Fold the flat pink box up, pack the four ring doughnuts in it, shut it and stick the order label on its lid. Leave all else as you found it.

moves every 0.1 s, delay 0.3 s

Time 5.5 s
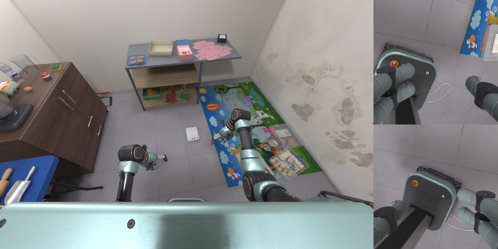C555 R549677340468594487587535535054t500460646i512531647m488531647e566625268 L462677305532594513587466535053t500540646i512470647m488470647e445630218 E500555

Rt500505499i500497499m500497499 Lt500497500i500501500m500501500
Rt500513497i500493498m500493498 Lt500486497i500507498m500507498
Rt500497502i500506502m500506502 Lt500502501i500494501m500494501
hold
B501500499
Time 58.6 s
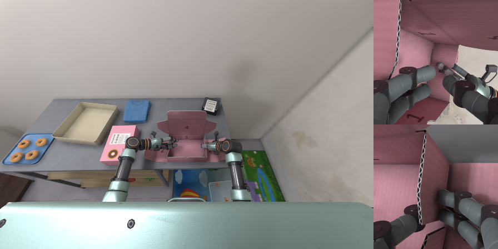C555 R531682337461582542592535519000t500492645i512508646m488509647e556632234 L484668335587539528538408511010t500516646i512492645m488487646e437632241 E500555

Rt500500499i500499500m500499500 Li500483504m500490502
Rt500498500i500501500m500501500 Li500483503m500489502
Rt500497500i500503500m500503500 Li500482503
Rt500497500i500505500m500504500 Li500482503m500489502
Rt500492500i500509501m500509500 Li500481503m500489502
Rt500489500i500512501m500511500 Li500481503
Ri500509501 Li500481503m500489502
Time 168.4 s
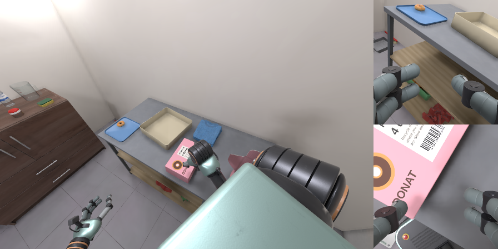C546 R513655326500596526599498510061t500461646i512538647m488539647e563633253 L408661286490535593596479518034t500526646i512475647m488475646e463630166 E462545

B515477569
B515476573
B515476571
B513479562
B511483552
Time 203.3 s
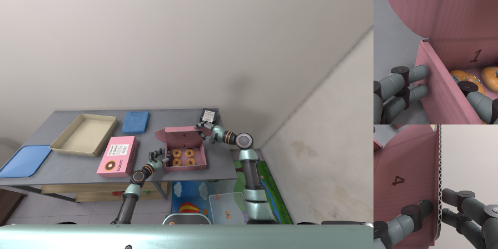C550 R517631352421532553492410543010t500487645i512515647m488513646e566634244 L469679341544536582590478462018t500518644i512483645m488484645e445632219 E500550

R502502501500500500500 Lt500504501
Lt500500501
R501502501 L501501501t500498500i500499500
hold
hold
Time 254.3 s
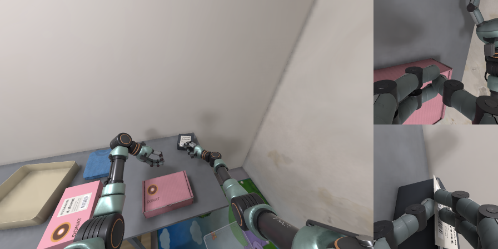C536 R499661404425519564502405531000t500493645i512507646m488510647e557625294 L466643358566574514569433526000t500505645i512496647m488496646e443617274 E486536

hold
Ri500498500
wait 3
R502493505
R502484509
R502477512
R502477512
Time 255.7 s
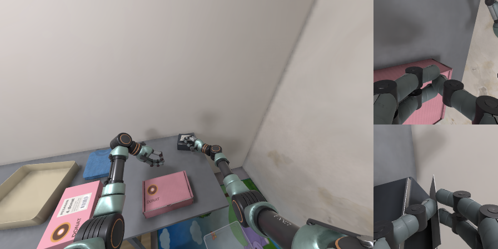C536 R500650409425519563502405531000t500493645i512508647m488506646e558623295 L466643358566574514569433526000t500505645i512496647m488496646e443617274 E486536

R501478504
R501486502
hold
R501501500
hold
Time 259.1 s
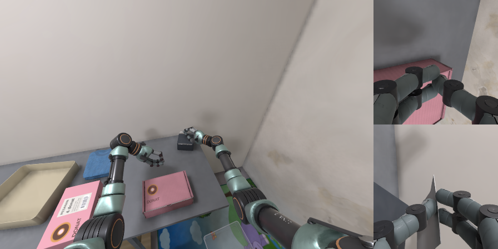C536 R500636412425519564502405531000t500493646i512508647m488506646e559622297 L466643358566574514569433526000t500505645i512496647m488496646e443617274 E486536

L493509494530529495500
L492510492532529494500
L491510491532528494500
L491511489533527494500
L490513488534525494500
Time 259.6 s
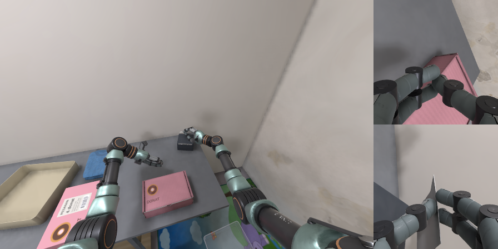C536 R500636412425519564502405531000t500493646i512508647m488506646e559622297 L464646357576564511562433459000t500505645i512496647m488496646e437617273 E486536

L491516487535525494500
L492518486535524494500
L494518486533523495500
L497513491522515497500
hold
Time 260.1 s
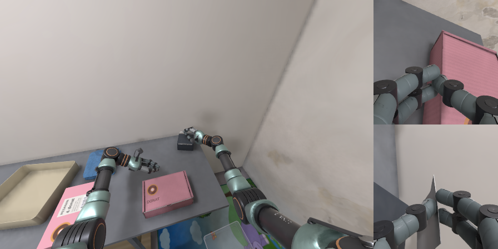C536 R500636412425519564502405531000t500493646i512508647m488506646e559622297 L459652351586550507525470408000t500505645i512496647m488496646e430618271 E486536

L501501500502501500500
hold
hold
hold
hold
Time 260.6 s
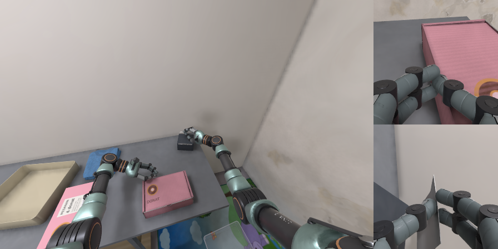C536 R500636412425519564502405531000t500493646i512508647m488506646e559622297 L457656347590544503503501400000t500505645i512496647m488496646e428617271 E486536

R501500500 L501500500
R501495500e496494499 L501494500e497493499
R501487500e496485499 L501486499e497484499
R501478500e496478499 L501477499e497478499
R501473500e496478499 L501473499e497478498
R501475500e497479499 L501475500e496478499
R501478501e496479499 L501478500e496479499
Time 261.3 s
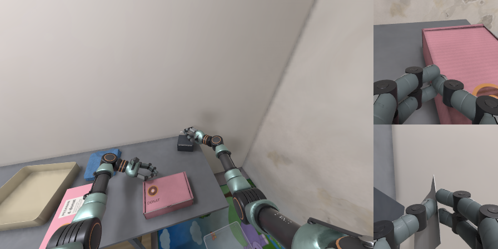C536 R500635412425519564502405531000t500493646i512508647m488506646e559624297 L457656347590544503503500400000t500505645i512496647m488496646e428619271 E486536

R501480501e496479499 L501479500e496478499
R501481500e496479499 L501480500e496478499
R501486500e496479499 L501486500e496477500
R501493500e496486499 L501493500e496483501
hold
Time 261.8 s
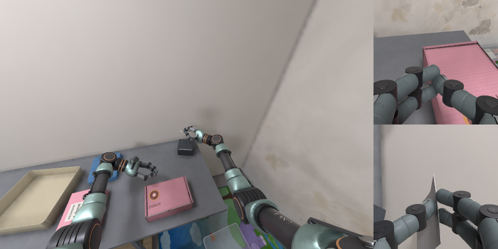C536 R500634412425519564502405531000t500493646i512508647m488506646e559623297 L457654347590544503503500400000t500505645i512496647m488496646e428619271 E486536

hold
hold
hold
hold
hold
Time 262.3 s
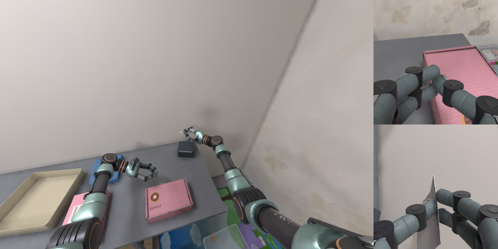C536 R500636412425519564502405531000t500493646i512508647m488506646e559622297 L457656347590544503503500400000t500505645i512496647m488496646e428617271 E486536

E503504
E517522
E536549
E551571
E551572
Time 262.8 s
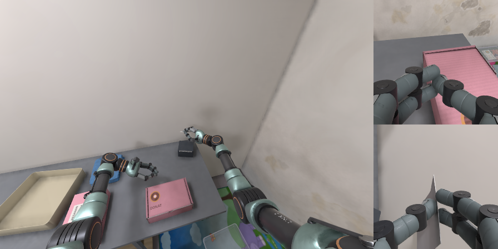C536 R501635412426519564502405531000t500493646i512508647m488506646e559622297 L458656348590544502502500400000t500505645i512496647m488496646e428617272 E487537

E537552
hold
hold
hold
hold
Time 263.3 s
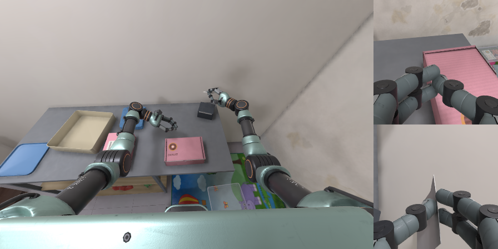C554 R540629411441519578508405530000t500493646i512508647m488506646e572616286 L484650357588544483481500402000t500505645i512496647m488496646e439611289 E499554

hold
hold
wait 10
R500503497501499500500
R490508480503496497500
R479514461505492495500
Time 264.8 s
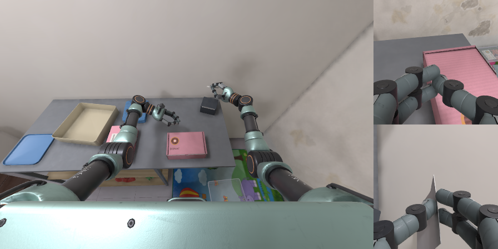C555 R543629411442519579509405530000t500493646i512508647m488506646e573615285 L486649358588544482479500402000t500505645i512496647m488496646e440611291 E500555

R472517449506491496500
R471516446506491497500
R473514447504491499500i500496498m500496498 L501500499
R474514448503492500500i500495498
R475514447502492501500
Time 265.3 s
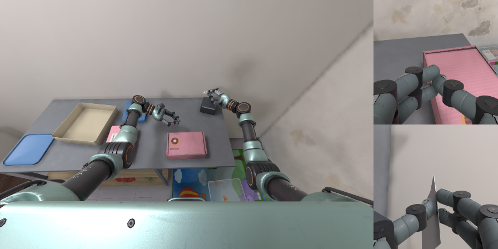C555 R535633397437518575502403525000t500493646i512508647m488506646e571623274 L486649358588544481479500402000t500505645i512496647m488496646e440610291 E500555

R477513447502493501500t500504499
R477513445501493502500
R478513446500494502500
R479514445498494502500
R480515445497494502500
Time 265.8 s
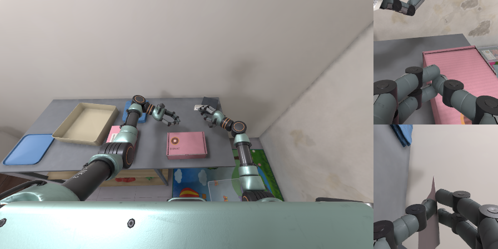C555 R521640369427515567498402519000t500493646i512508647m488506646e566631251 L486649358588544482479500402000t500505645i512496647m488496646e440611291 E500555

R481517445496494502500
R482517449495494502500
R489513467
R497506489
hold
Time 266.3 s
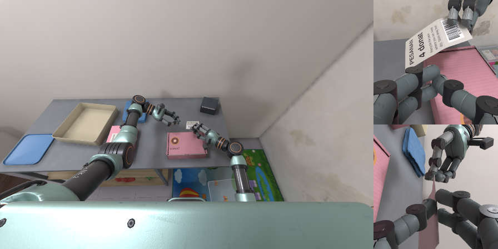C555 R510646341421515559499403523000t500493646i512508647m488506646e559632227 L486649358588544482479500402000t500505645i512496647m488496646e440611291 E500555

hold
hold
hold
R501501501
hold
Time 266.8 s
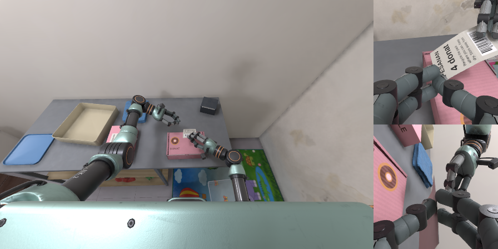C555 R507649332419516556499403525000t500493646i512508647m488506646e556630221 L486649358588544482479500402000t500505645i512496647m488496646e440611291 E500555

hold
hold
hold
hold
hold
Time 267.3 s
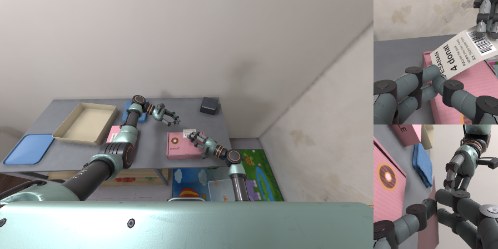C555 R507649332419516556499403525000t500493646i512508647m488506646e556631221 L486649358588544482479501402000t500505645i512496647m488496646e440611291 E500555

hold
hold
hold
hold
hold
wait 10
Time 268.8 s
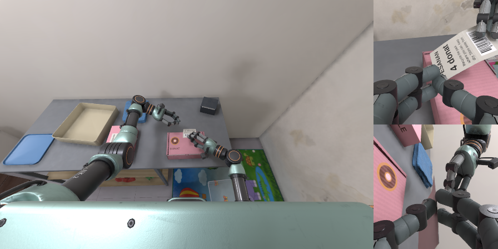C555 R507649332419516556499403525000t500493646i512508647m488506646e556631221 L486649358588544482479501402000t500505645i512496647m488496646e440611291 E500555

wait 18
Ri500497499
hold
hold
hold
hold
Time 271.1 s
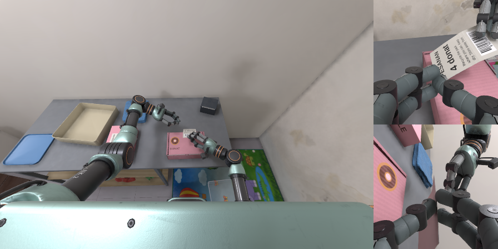C555 R507649332419516556499403525000t500493646i512508647m488506646e556631221 L486649358588544482479501402000t500505645i512496647m488496646e440611291 E500555

hold
hold
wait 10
R501510498500497501500
R501518496500495502500
R501522495499495502500
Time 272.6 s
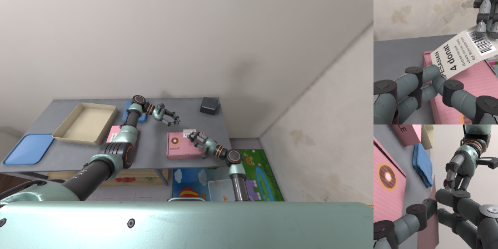C555 R507649332419516556499403525000t500493646i512508647m488506646e556631221 L486649358588544482479501402000t500505645i512496647m488496646e440611291 E500555

R501523495498496501500 L504503500
R501522495495497498500 L517511494
R501522496492497495500 L533519488
R502519497489498493500 L543524484
R502516497487498493500 L541525485
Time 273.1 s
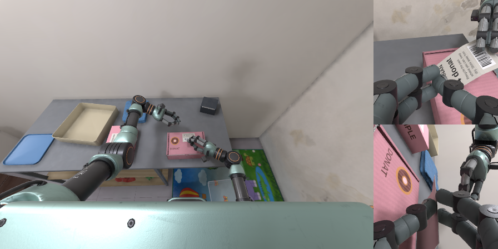C555 R507658330415515550499404527000t500493646i512508647m488506646e559631224 L487650358588544482479501402000t500505645i512496647m488496646e440611291 E500555

R501512498486497492500 L527532483499500500500
R500510499486497492500 L512537482
R500506501491498494500 L502533488
L500521497
L501511501
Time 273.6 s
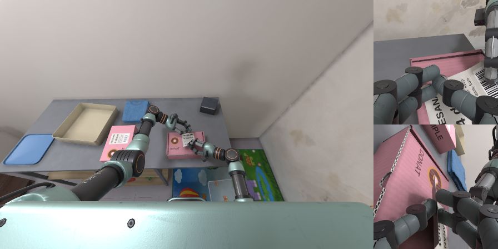C555 R507666328416535540485412546000t500493646i512508647m488506646e558632226 L504663350588544481479500402000t500505645i512496647m488496646e450615286 E500555

hold
Lm500501500
hold
hold
hold
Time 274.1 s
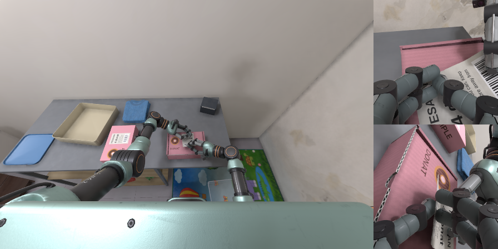C555 R507667328417540538482416550000t500493646i512508647m488506646e558632228 L504669348588543481479500402000t500505645i512496647m488497646e450615286 E500555

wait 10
Rt500505498
hold
L500505499
L500501499
L500497497
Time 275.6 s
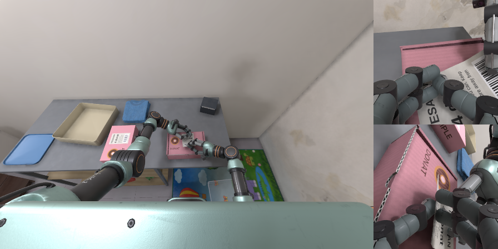C555 R507667328417540538482416550000t500493646i512508647m488506646e558632228 L505669348588543481479500402000t500505645i512496647m488497646e450615286 E500555

L501497492
L502500488
L502506491
L501509497
L501509501
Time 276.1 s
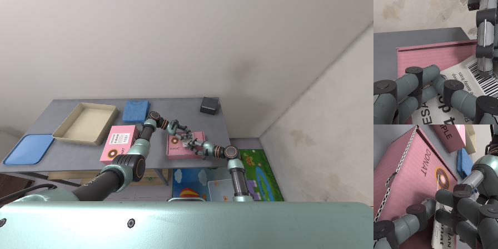C555 R507666328417540538482416550000t500493646i512508647m488506646e558632228 L504668345588544481479500402000t500505645i512496647m488496646e450618282 E500555

L500507501
L500502500
L500498498
L501498492500500501500
L501500488
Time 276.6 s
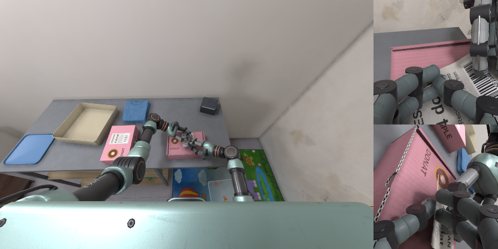C555 R507667328417540538482416550000t500493646i512508647m488506646e558632228 L505669344588543481479500402000t500505645i512496647m488497646e451619281 E500555

L501505491
Rt500503499i500497499m500498500 L501509497
R502501501t500501499i500499499m500501500 L501511500
R501500501t500500499i500500499m500503501 L501511501
R501499500t500499499i500502500m500505501 L500510500
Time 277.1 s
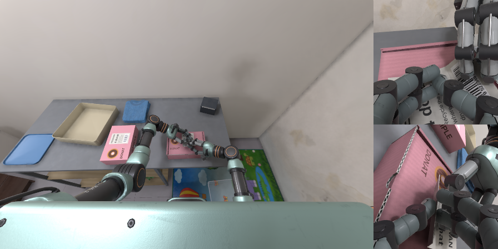C555 R507667328417541538482416550000t500492646i512509647m488504645e558632228 L505669340588544481479500402000t500505645i512496647m488496646e451622275 E500555

R501498500t500499499i500505501m500505501 Lt500497499i500502499
Rt500496498i500506500m500507500
R501500500498500501500t500495498i500507500m500507500
R501500501491500500500t500496497
R502500501484500499500i500503500m500504501 Lt500498499m500499501
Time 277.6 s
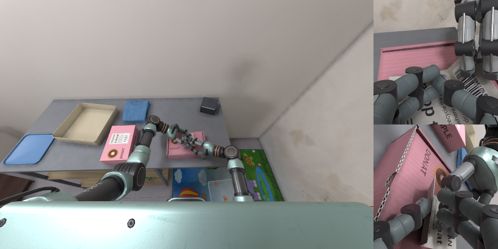C555 R507666328417541538482416550007t500486648i512511647m488509646e558632228 L505669340588543481479501402000t500505645i512496646m488498645e451622276 E500555

R502500501481500499500i500501500
R502500500480499500500t500503498
R502499499480499500500t500504498 Lm500498501
R502499498480500499500t500504498
R502499496480500499500t500505498
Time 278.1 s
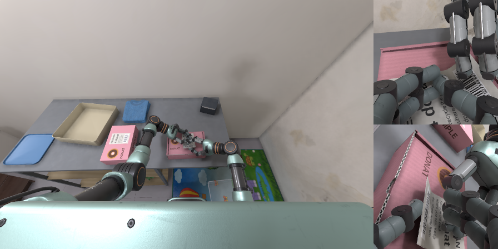C555 R507666328417548529481428567020t500479646i512516647m488515647e557632232 L505669340588543481479501402000t500505645i512496646m488499645e451622276 E500555

R502498494481499499500
R502497491484499500500 L499509501
R502496488489500500500t500502500
R503496487494500500500t500500501 Lt500498498m500495502
R504495488t500499502
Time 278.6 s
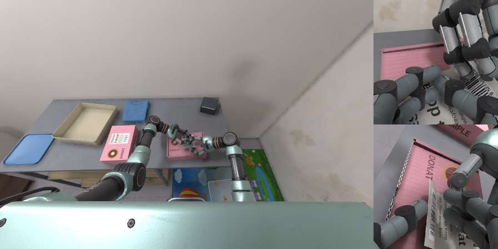C555 R507666327418556511480453586016t500483644i512516647m488515647e557632241 L505670340588543481479500402000t500506646i512497646m488501644e451622276 E500555

R510490488
R516485489t500499501 Lt500498499
R519482488
R517483490
R510491494
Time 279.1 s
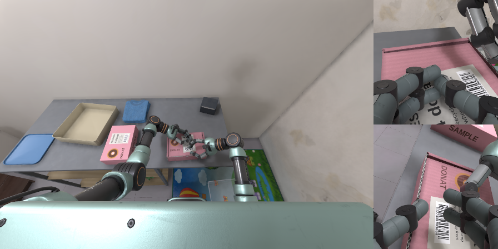C555 R510661320418557507480460589016t500483646i512516647m488515647e558632238 L505670340588543481479500402000t500507645i512497646m488500643e451622277 E500555

Lt500498499m500495502
R501502502
hold
Lm500495503
Lt500499500
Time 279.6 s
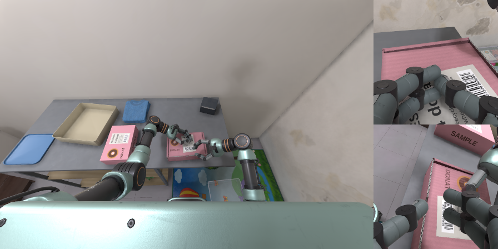C555 R515655316418557507480460589016t500483646i512516647m488515647e565632234 L505670341588543481479500402000t500507644i512497646m488500643e451622277 E500555

R501503503
R501503504 Lm500494503
Lt500499499
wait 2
R507491501t500499500i500501500m500502500 L499502502
R512480501t500490500i500509500m500510500 L499497500
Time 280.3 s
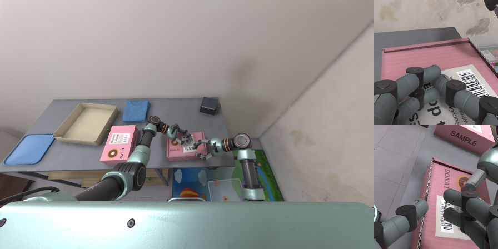C555 R515655316418557507480460589016t500483646i512516647m488515647e565632234 L505670340588543481479500402000t500507645i512497646m488500643e451622277 E500555

R515475500i500510500m500510500 L498496493
R515474499 L498499485
R515474498m500504500 L499505487m500501500
R514476499 L501508495t500495497i500504498m500504498
R510485500 L501509501t500486492i500511494m500512494
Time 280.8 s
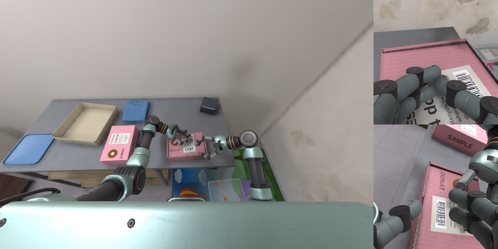C555 R519646315418557507480460589032t500475646i512524647m488523647e571632233 L504668337588544481479500402000t500507644i512497646m488494646e451623273 E500555

L500507502t500491496i500508497m500508497
L499502501t500498500i500502500m500502500
L499498498t500502501i500499500m500499501
L501497492
L504499486
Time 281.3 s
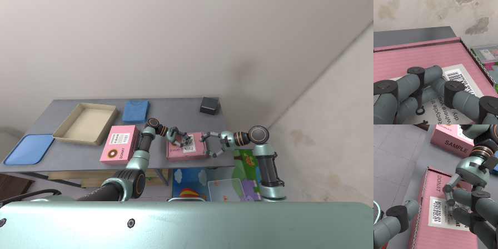C555 R523638315418557507480460589036t500473646i512526647m488526647e580630236 L504670336588544482479501402000t500504643i512499645m488497645e450625271 E500555

L504505488i500501500
L502509495
L501509501m500501500
Lt500499500
L500502501
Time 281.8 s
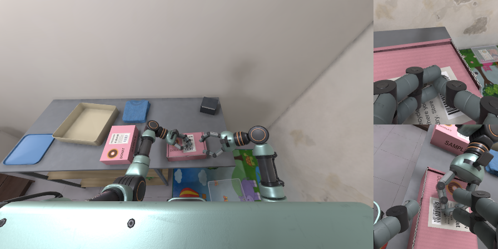C555 R523638315418557507480460589036t500473646i512526647m488526647e580631236 L504669331588544481479500402000t500506644i512497646m488496645e452627265 E500555

L500498499
L502497492
L503499486m500501500
L503505488
L502508495
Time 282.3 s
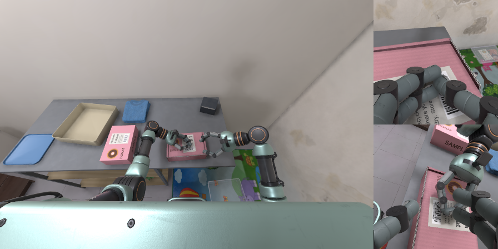C555 R523638315418557507480460589036t500473646i512526647m488526647e580630236 L504669330588544481479500402000t500506644i512498646m488497646e452627265 E500555

L501509501
hold
L500503501
L500498499
L501497492
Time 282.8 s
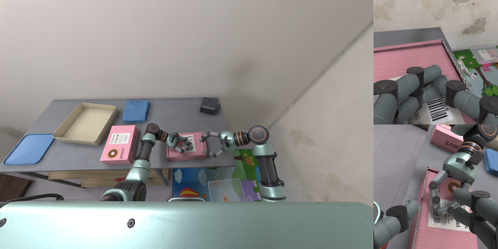C555 R523638315418557507480460589036t500473646i512526647m488526647e580631236 L505670327588543481479501402000t500506644i512498646m488498645e452628261 E500555

R501501501 L503499486
L503505488
L502508495t500498500
L501509501
Lm500501500
